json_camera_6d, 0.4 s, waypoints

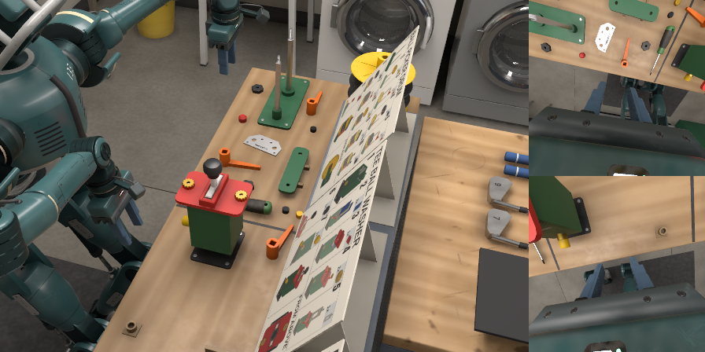R -278 113 1297, 24 74 62, -29 67 -69, 45. L -88 -269 1486, -1 72 70, -30 67 -69, 39. Base. Camera 1137, 1 -72 -69
{"right": {"position": [-0.278, 0.113, 1.297], "rotation": [0.928, 0.015, -0.372, -0.287, 0.668, -0.687], "gripper": 0.045}, "left": {"position": [-0.088, -0.269, 1.486], "rotation": [0.955, 0.214, -0.204, -0.295, 0.666, -0.685], "gripper": 0.039}, "base": [0.000, 0.000, 0.000]}

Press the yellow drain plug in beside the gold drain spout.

{"done": true}
